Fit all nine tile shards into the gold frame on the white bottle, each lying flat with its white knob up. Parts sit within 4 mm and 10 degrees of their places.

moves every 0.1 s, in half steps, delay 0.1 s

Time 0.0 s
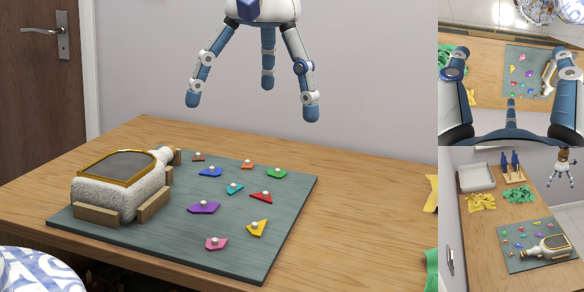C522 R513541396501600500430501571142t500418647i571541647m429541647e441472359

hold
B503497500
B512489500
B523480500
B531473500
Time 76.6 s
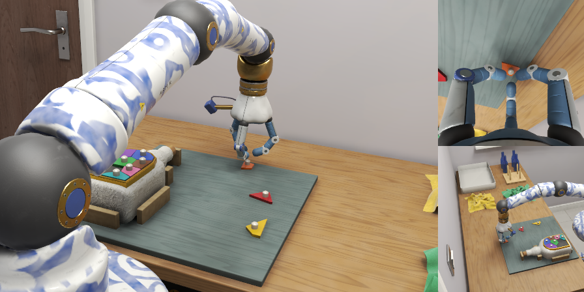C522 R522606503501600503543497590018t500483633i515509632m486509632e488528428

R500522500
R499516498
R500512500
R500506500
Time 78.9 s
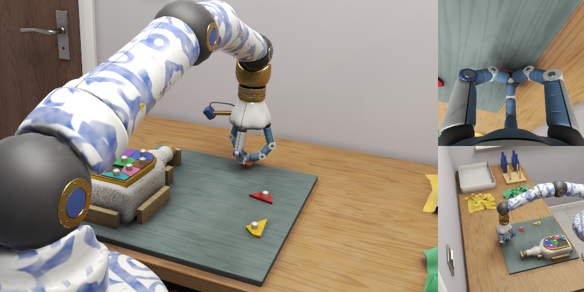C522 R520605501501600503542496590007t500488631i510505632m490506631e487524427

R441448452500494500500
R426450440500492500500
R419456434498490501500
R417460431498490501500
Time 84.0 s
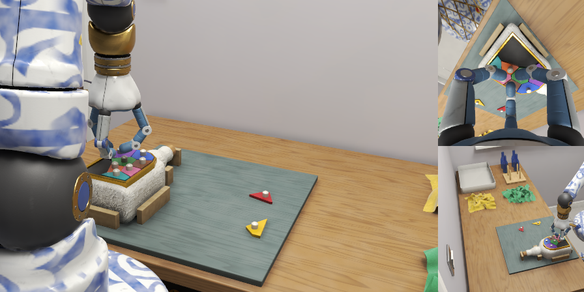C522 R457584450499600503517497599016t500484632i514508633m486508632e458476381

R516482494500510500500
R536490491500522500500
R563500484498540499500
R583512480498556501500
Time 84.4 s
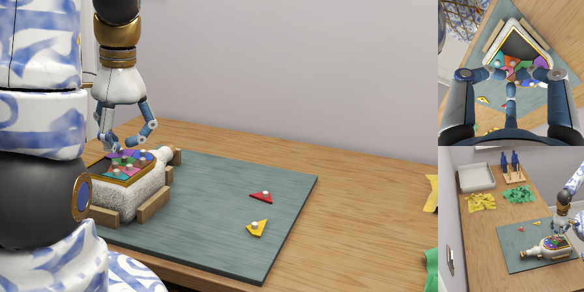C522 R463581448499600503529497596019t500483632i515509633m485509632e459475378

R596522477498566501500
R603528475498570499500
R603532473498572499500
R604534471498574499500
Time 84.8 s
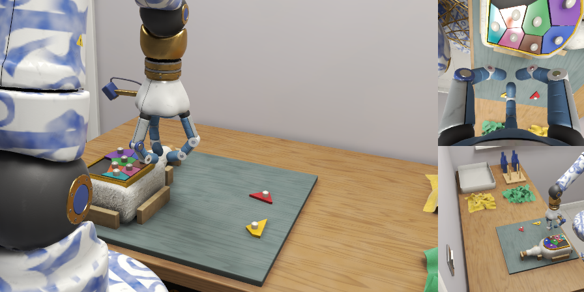C522 R484586443499600502572499569019t500483632i515509633m485509632e464476380

R603536473496572499500
R600538476496570499500
R594540476499570498500
R586538476499568498500
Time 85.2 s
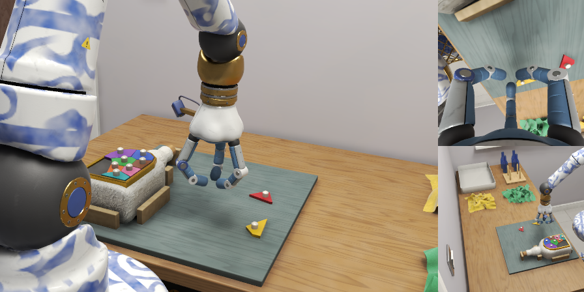C522 R507595437499600500598501520019t500483632i515509633m485509632e472480387

R567534482499554498500
R551532489499538498500
R527526493501520498500e510516524
R509520496501508498500
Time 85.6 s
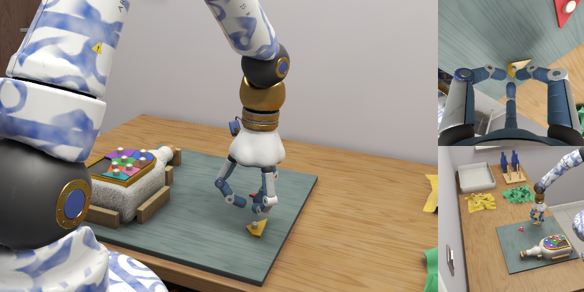C522 R521602433500600500599500483019t500483632i515509633m485509632e477484394

R501510498
R500504500
hold
hold
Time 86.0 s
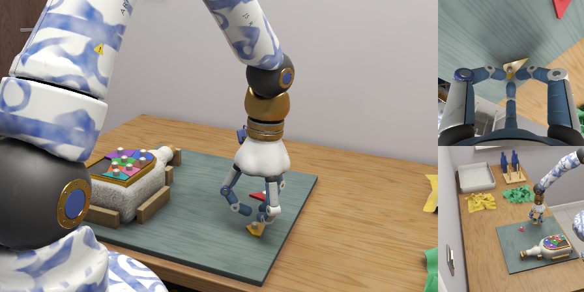C522 R521604433500600500598500481019t500483632i515509633m485509632e477485395

hold
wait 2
R498508501
R496516501
R498522499
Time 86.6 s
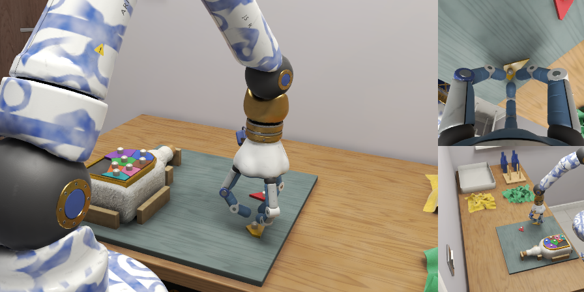C522 R521606433500600500598500481019t500483632i515509633m485509632e478485396

R500522500
R500518500
R500512500
hold
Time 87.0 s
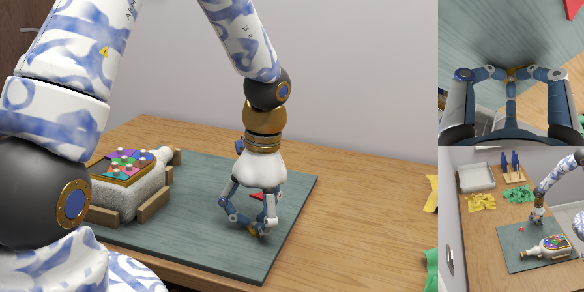C522 R521610433500600500598500481019t500483632i515509633m485509632e479487398

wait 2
Rt500505500i496498500m504498500
hold
Rt500505500i496498500m504498500
Rt500504500i496498500m504497500
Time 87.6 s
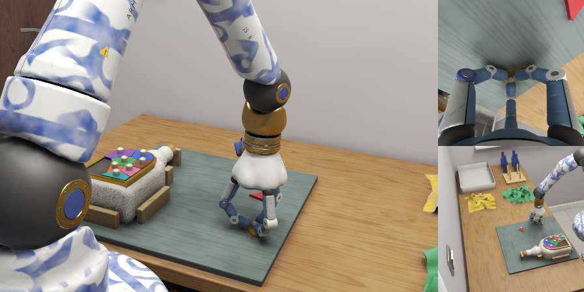C522 R521610433500600500598500481012t500487633i512507633m488507632e479487398

Rt500499500i496497500m499500500
R500502500t500501499i498499499m501499499
R500502500t500504497i496497496m505497496
Rt500507496i494497494m509495494
Rt500505496i494497495m508496495
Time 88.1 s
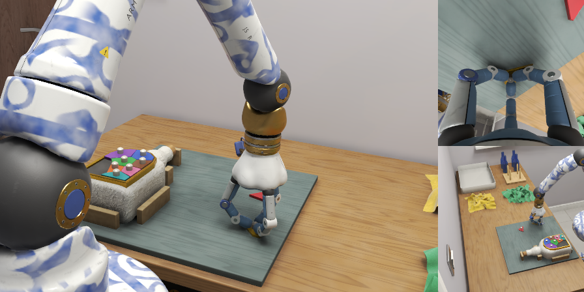C522 R521610433500600500598500481008t500488632i510506632m489507632e479487398

Rt500504497i495497496m506496496
Rt500504498i495497497
hold
hold
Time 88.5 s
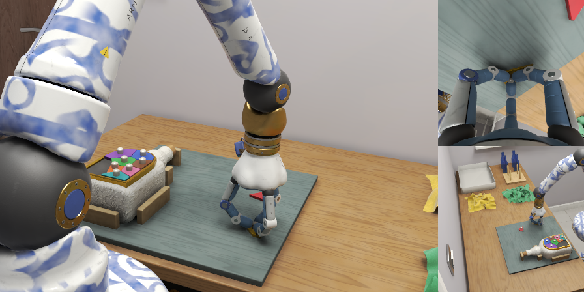C522 R521611433500600500598500481008t500488632i510506632m489507632e479487398

R498488499
R496478501500496500500
R486472504500484500500
R475470509500470500500
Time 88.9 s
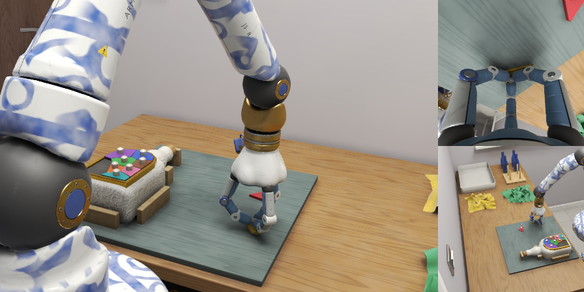C522 R520607433500600500599500484008t500488632i510506632m489507632e477485396

R457466513500452500500
R444462515500434500500
R436460520499418502500t500505497i494497496m506495496
R431462522499408502500t500505496i493496495m507495495
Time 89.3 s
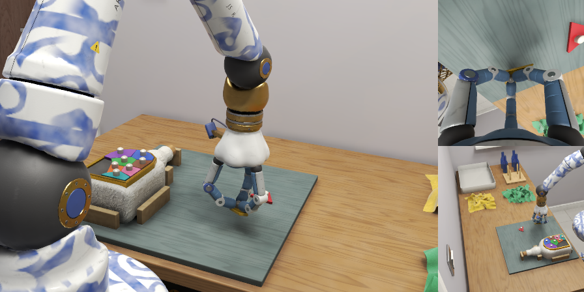C522 R511601436501600500598499518008t500488632i510506632m489507632e473482391

R430462522500406500500t500506496m508494494
R427462523499404502500
R427466523499406502500
R427468523499406502500
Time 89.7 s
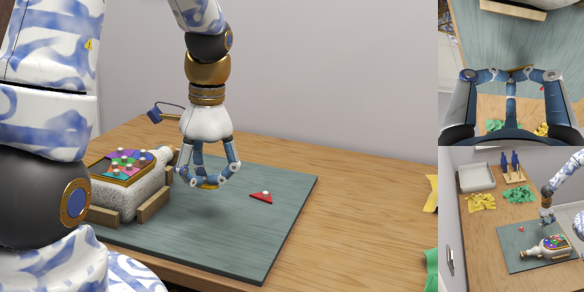C522 R494591442501600500554500584007t500488632i510506632m489506632e467477383

R425468523499406502500
R425470525499406502500
R423474524499404502500
R423478524501404502500
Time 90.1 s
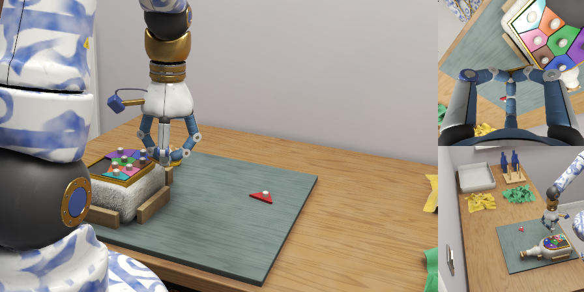C522 R479585446501600499493501600007t500488632i510506632m490506632e464476381

R423482524501404502500
R425488525499406502500
R431498522499414502500
R441510519501424502500
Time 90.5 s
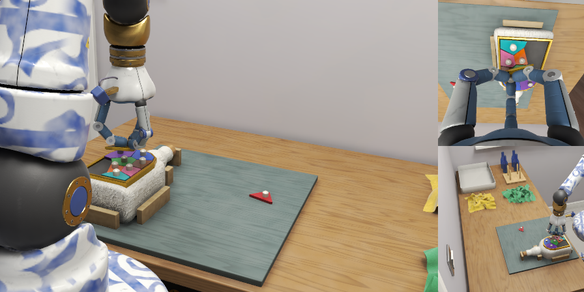C522 R460581452501600499423501563007t500488632i510506632m490506632e462477384

R455520512502442501500
R471528506500462500500
R487528503499480502500
R498522501t500504498i496497497m505496496
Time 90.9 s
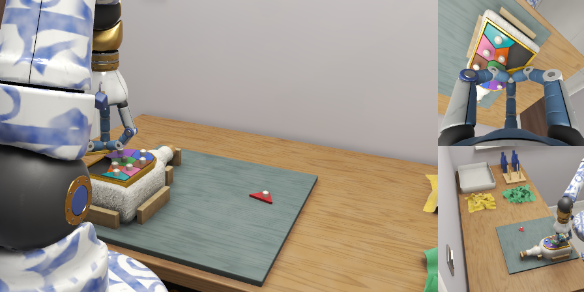C522 R451586455501600499404501529007t500488632i510506632m490506632e462479389

R502512499
R501504498502500501500
R500500500
hold
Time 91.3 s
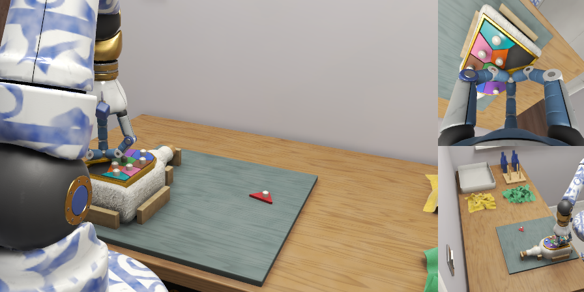C522 R451589455500600500404500528008t500488632i510505632m489506632e462479389

hold
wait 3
R500504500
R500508500
R500508500
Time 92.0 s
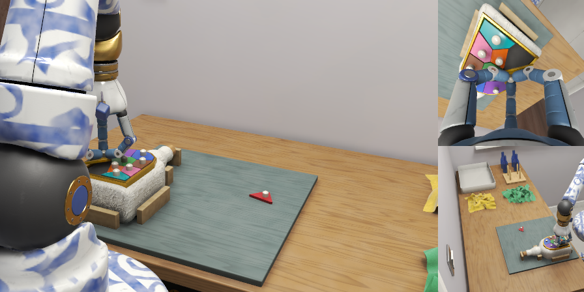C522 R451589455500600500404500528008t500488632i510505632m489506632e463479390

R500508500
R500508500
R500508500
R499506502
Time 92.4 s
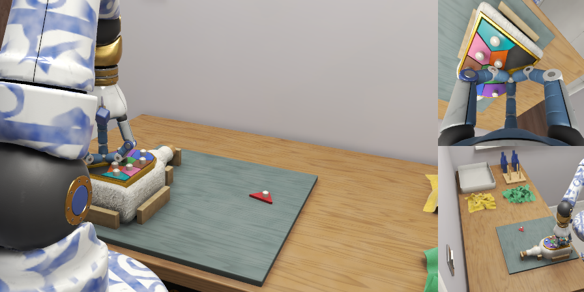C522 R451591455500600500404500528008t500488632i510505632m489506632e463480391

R501504504
R501504502
Rt500505497i494496496m506495496
Ri493496495m507495495
Rt500506497m508495495
R500502500t500504497i494497496m506496496
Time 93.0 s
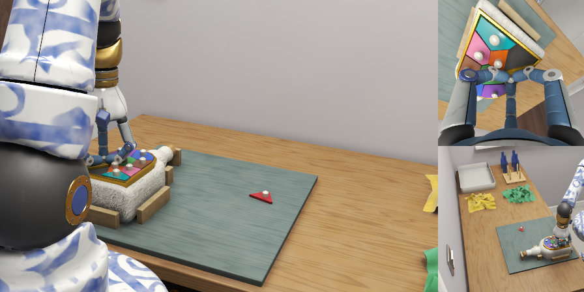C522 R451592456500600500404500528008t500488632i510506632m490506632e463480391

R500500500t500501499i498499499m502498499
R500498500t500499500i501500500m499500500
Rt500499500i501501500m499501500
R500498500t500498500i502501500m498501500
Rt500498500i502501500
R500496500m498501500
R500492500t500499500
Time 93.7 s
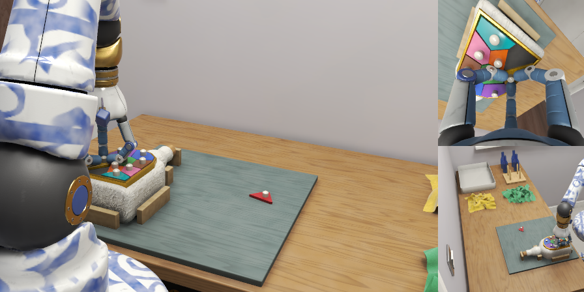C522 R451591456500600500404500528013t500486632i512507632m487507632e463480391

R500488500t500499500i501501500
R500482500
R500478500
R500478500
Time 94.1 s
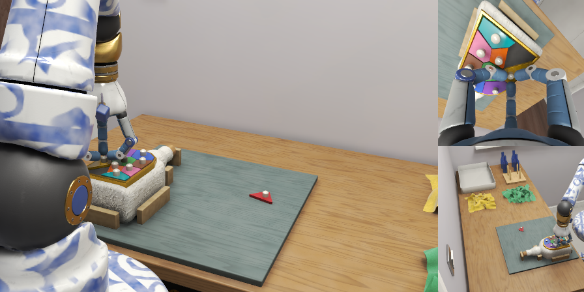C522 R451588456500600500404500528016t500484632i514508632m486508632e462479389

R500480500
R500488500
hold
R500498500
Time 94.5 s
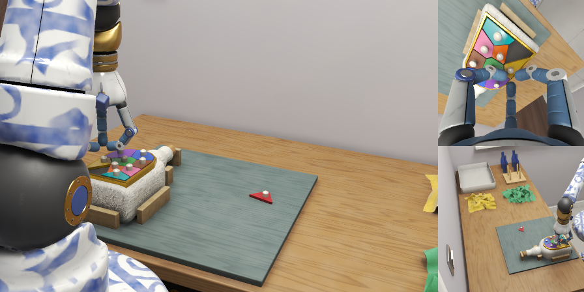C522 R451585456500600500404500528016t500484632i514508632m486508632e462478388

hold
hold
hold
R502488501t500498500i501501500m499501500
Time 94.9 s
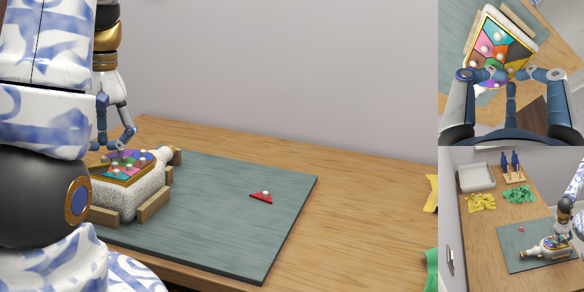C522 R451585456500600500404500528016t500484632i514508632m486508632e462478388

R506476502
R524480503
R546492505
R577504507498498499500
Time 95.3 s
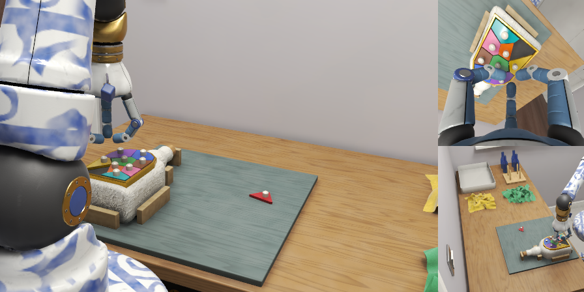C522 R455581456500600500404500528019t500482632i515509632m485509632e462478386

R601514510500496500500
R613522513500496500500
R617524514501496498500
R618528514501496498500
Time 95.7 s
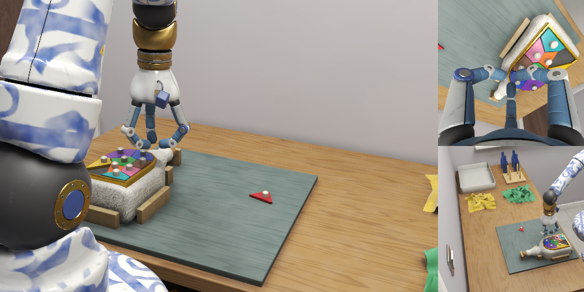C522 R481585459500600500403500525019t500482632i515509632m485509632e472481390

R617532512501496498500
R617534512500496500500e548530528
R617534514502496501500
R611536512502496499500
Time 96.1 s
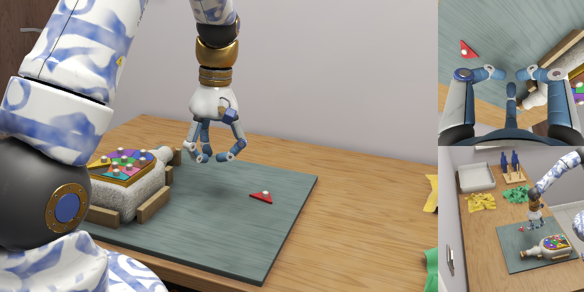C522 R507592462499600499402499522019t500482632i515509632m485509632e484488396

R605538511501496498500
R587534510501496498500
R564532508
R536528504
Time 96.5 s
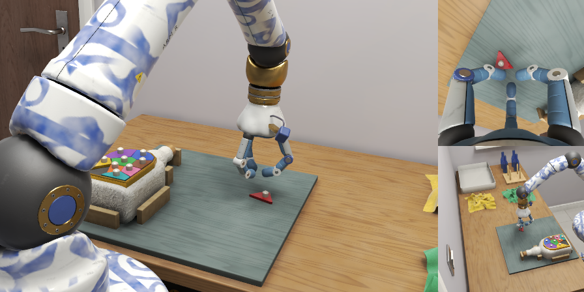C522 R526600463499600499402500519019t500482632i515509632m485509632e495497401

R514522502
R502512501
hold
R499498502
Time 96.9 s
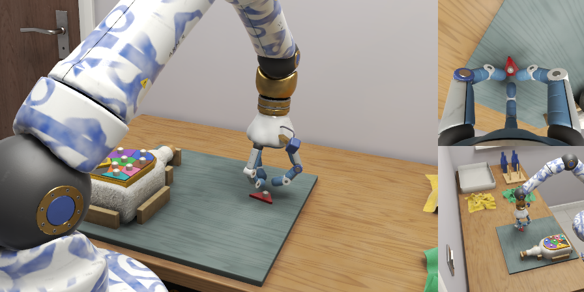C522 R528604464500600499402500519019t500482632i515509632m485509632e496499402

R499498502
hold
hold
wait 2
R502514499t500501500i499499500m501499500
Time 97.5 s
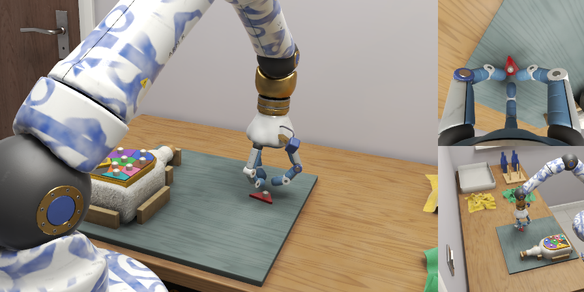C522 R528604464500600499402500519019t500482632i515509632m485509632e496499402

R502526499t500503499i496497498m504497498
R500528500t500501500i499499500m501499500
R500524500t500503499i496498498m504498498
R500518500t500500501i501501501m499501501
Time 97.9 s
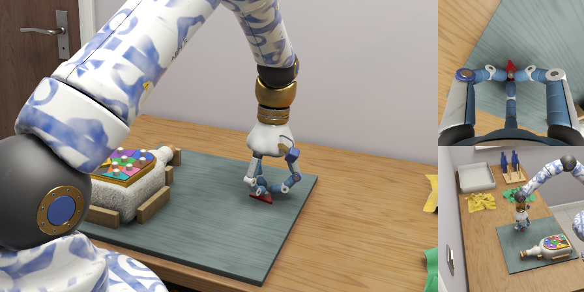C522 R528609464500600499402500519013t500484632i512507631m488507631e498501404

R501512498
R501506498
Rm499500501
hold
Ri501500501m499500501
Rt500502501i498499501m501499501
Rt500504501i496498501m503498501
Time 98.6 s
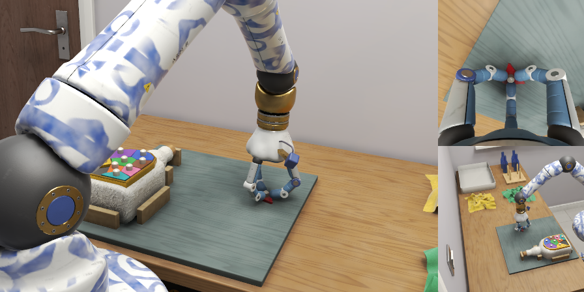C522 R529611464500600500402500519014t500485632i513508632m487508632e498502404

hold
Rt500499500i498499500m504497500
Rt500501499i497498498m503498498
Rt500504497i494496495m506497495
R500504500t500507495i491495493m508496493
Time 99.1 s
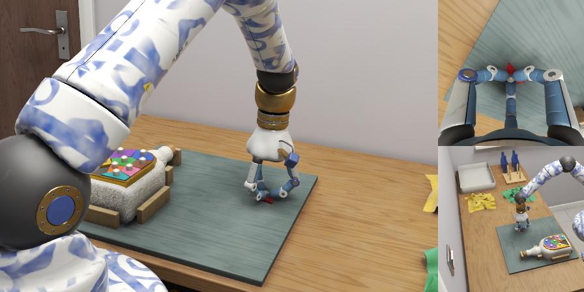C522 R529611464500600500402500519008t500487632i510506632m490506632e498502404

Rm507496494
Rt500506497m507496495
Ri492496495
hold
R498500499
R498488499
R492472498500504500500
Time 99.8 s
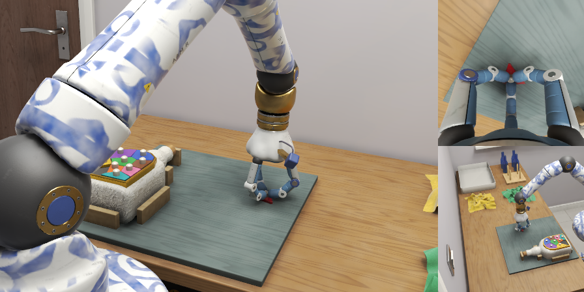C522 R528610464500600499402500519007t500488632i510506632m490506631e498502404

R469456493500518500500
R439446487500536500500
R416446481500556500500
R399450476498574499500
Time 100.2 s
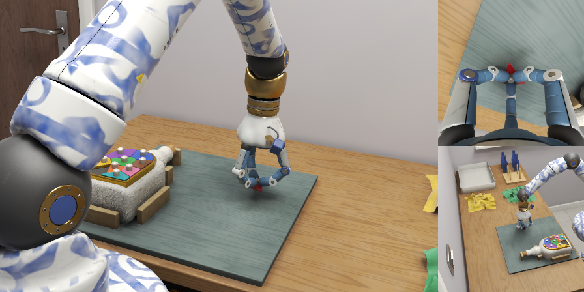C522 R519601462501600500408500538007t500488632i510506632m490506631e487492399

R391454476498582499500
R386458476498586499500
R387464474498586501500
R385470474499586502500
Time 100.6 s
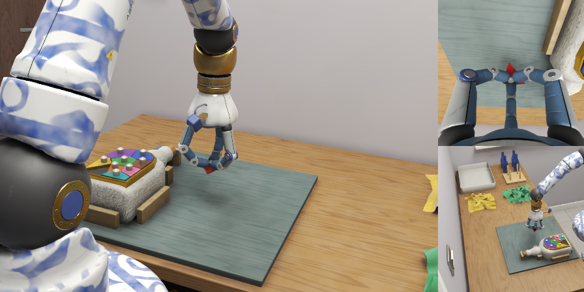C522 R495591456502600500447501585007t500488632i510506632m490506631e471482392

R383472473499586502500
R382476475498584501500
R386482476498584501500
R391490476499582502500
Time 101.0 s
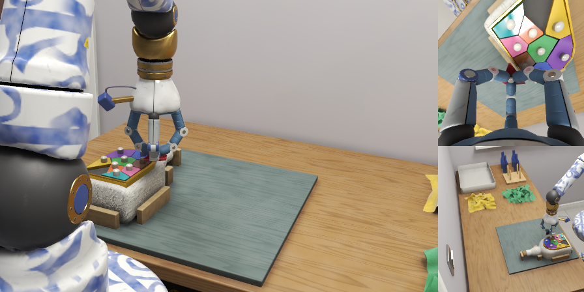C522 R469585451501600500510500599007t500488632i510506632m490506631e459477383

R408502479500566500500i493494495m507495495
R432512485498546499500
R461520491498526501500
R486522498499510502500
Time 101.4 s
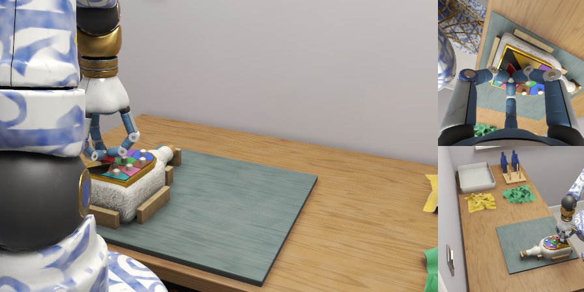C522 R450587447501600500552500585007t500488632i510506632m490506631e454476382

R498514499
hold
hold
hold
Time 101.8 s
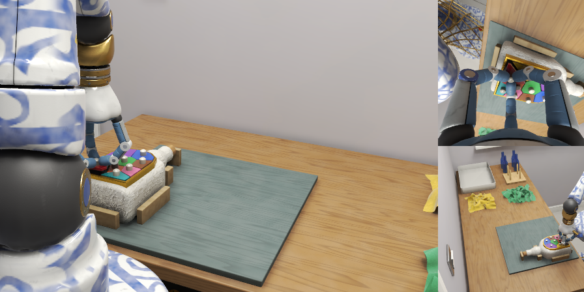C522 R450589447501600500554500584007t500488632i510506632m490506631e454476383

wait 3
R499502502500502500500
R498504501
R500506500500502500500
R500508500
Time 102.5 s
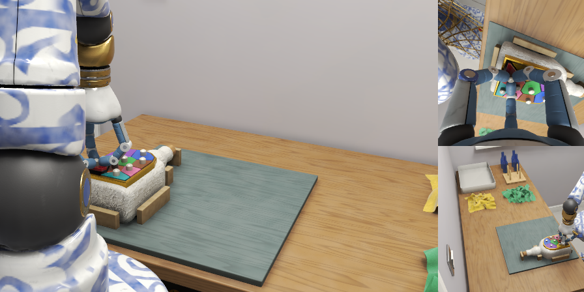C522 R449590447500600499555500584007t500488632i510506632m490506631e454477384

R500510500
R498510499
R501506498
hold
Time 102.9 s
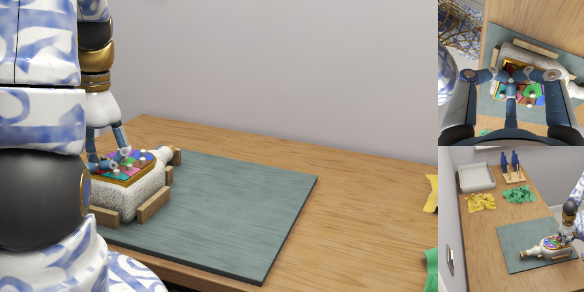C522 R449592447500600500555500583007t500488632i510506632m490506631e454477385

R500502500
hold
Rt500504497i494496496m505497496
R500500500t500501499i498499499m502499499
R500498500t500499500i501500500m499500500
Rt500499500i501501500m499501500
Rt500498500i502501500m499501500
R500498500m499501500
R500496500
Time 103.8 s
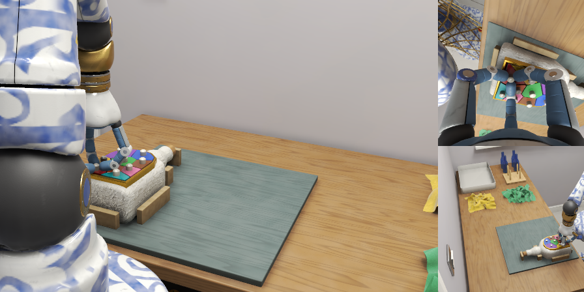C522 R449592447500600500555500583012t500486632i512507632m488507632e454477385

R500492500
R500488500t500499500i501501500m499500500
R500482500
R500478500m499501500
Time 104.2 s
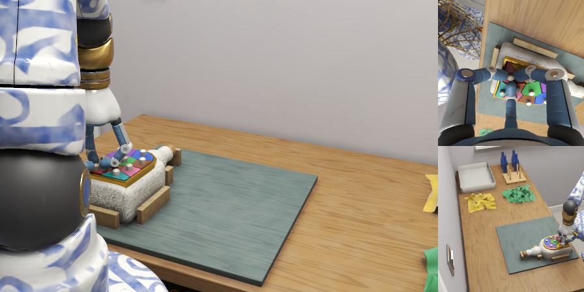C522 R449589447500600500555500583014t500485632i513507632m487507632e454476383

R501476498
R501478498i501500501
R500488500
hold
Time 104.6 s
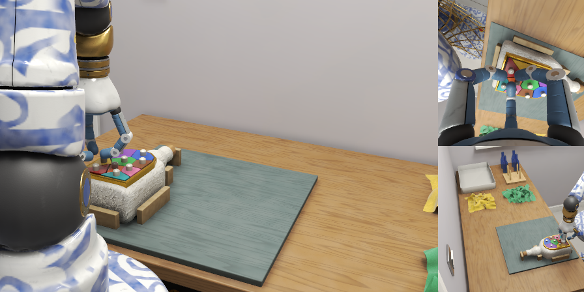C522 R449585447500600500555500583015t500484632i514508632m487508632e454476380

hold
R502490501t500494501i505503500m495503501
R501480502t500488501i510506499m490505500
R498470506t500484501i514508500m486508501
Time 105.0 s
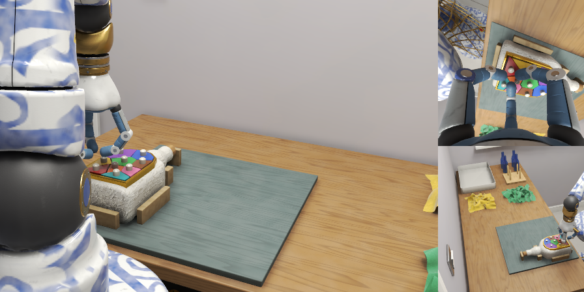C522 R449584447500600500555500583018t500483632i515508633m486509632e454475380

R497462510t500485506i515509508m484509508
R498452514t500487510i513508511m486508511
R497448518
R496448522t500497503
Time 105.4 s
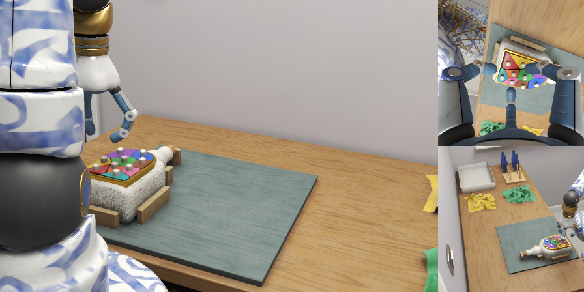C522 R449575449500600500555500583058t500464639i532518640m468519640e455475377

R495450524t500497502
R497454524t500499500
R497460524t500501499
R497468520t500500499
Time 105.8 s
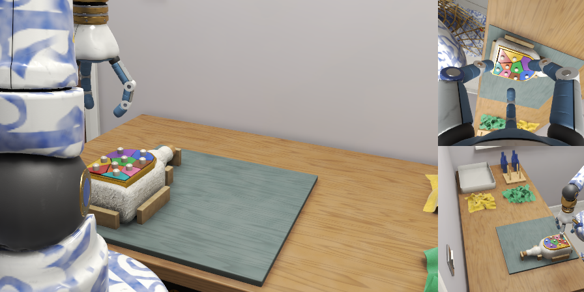C522 R448563455501600500555500583066t500459643i536521643m464521643e454475378

R498474516t500499500
R499482510
R500490506
hold
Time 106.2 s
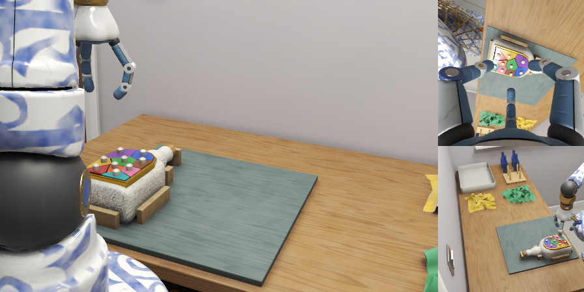C522 R448558458501600499555500583067t500459643i536521643m464521644e454475380

hold
hold
hold
hold
